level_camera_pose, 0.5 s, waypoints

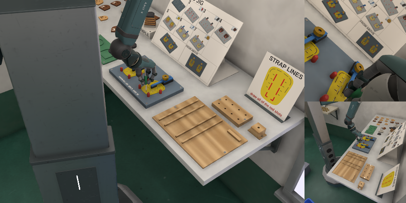R -14 931 1142, 0 100 0, 83 0 56, 2, tips 15 38 124, 24 53 125, 6 56 124. Base. Camera 1823, 1 67 74, 100 -2 0
R497733535500600500583500556002t500500500i500500500m500500500 B500500500

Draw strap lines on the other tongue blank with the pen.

R503732537500600500583500556000t499507498i499497499m500495498
